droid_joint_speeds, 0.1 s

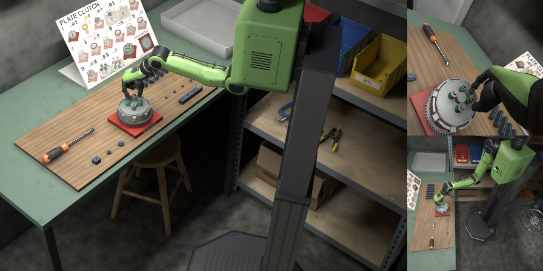R joints 6 6 95 -65 0, 526 -212 972, 0 -10 -99, 100 -1 0, 8, tips 5 30 125, 26 62 126, 7 44 76, -10 41 68. Torso joints 928. Base. Camera -66 1321 2317, 15 -71 -69, -97 -24 4

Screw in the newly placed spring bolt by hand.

[0.00, 0.00, 0.00, 0.00, 0.00, 1.00, 0.013, 0.016, 0.001, -0.018, -0.017, -0.005, 0.000, 0.000, 0.000, 0.000, 0.000, 0.000, 0.000, 0.000, 0.000, 0.00]
